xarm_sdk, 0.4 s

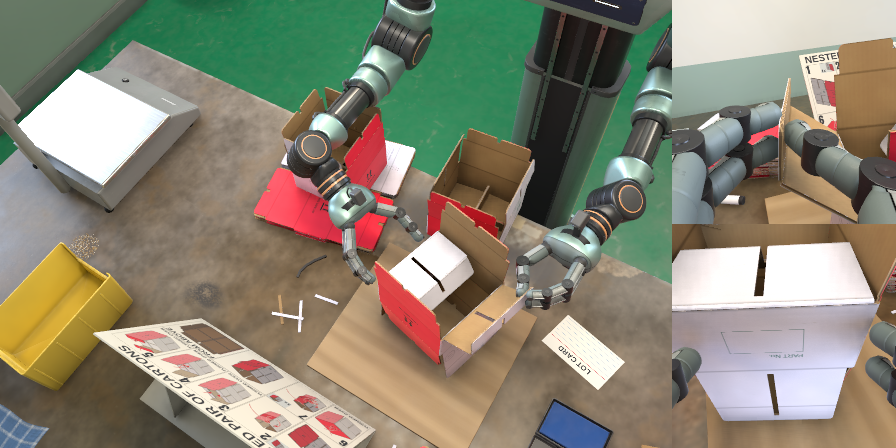R 519 -94 169, 24 86 -44, 96 -26 2, 104, tips 0 -61 146, 12 60 147, -12 60 146. L 505 147 250, 97 -22 7, -21 -96 -17, 0, tips 0 8 145, 12 -10 146, -12 -9 147. Base. Camera 943 203 1151, -37 -36 -85, -55 83 -12
right.set_servo_cartesian([519.3, -94.1, 168.7, 177.8, -64.0, 76.7])
right.set_gripper_position(703)
right.move_thumb(0.0, -61.4, 145.8)
right.move_index(11.5, 60.1, 146.9)
right.move_middle(-11.5, 59.9, 146.4)
left.set_servo_cartesian([505.4, 147.5, 250.0, -68.1, -79.3, -124.5])
left.set_gripper_position(1)
left.move_thumb(0.0, 8.0, 145.2)
left.move_index(11.5, -9.7, 146.5)
left.move_middle(-11.5, -8.6, 146.6)
base.move(0.0, 0.0, 0.0)

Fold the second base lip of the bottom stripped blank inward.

right.set_servo_cartesian([519.3, -94.2, 168.7, 177.9, -64.0, 76.6])
right.set_gripper_position(704)
right.move_thumb(0.0, -61.5, 145.6)
right.move_index(11.5, 60.4, 146.8)
right.move_middle(-11.5, 59.7, 146.4)
left.set_servo_cartesian([505.2, 148.0, 249.9, -68.2, -79.4, -124.4])
left.set_gripper_position(134)
left.move_thumb(0.0, 18.2, 145.0)
left.move_index(11.5, -18.5, 146.2)
left.move_middle(-11.5, -17.4, 146.3)
